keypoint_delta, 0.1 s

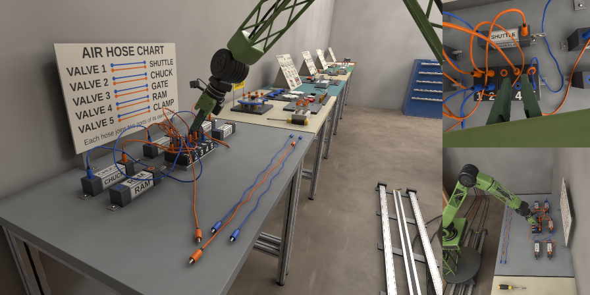R -89 281 859, -48 87 15, 30 0 95, 19. Base. Camera 371, 0 37 93, 100 -1 0

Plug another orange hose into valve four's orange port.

R505469489510506502514507501 B500500500
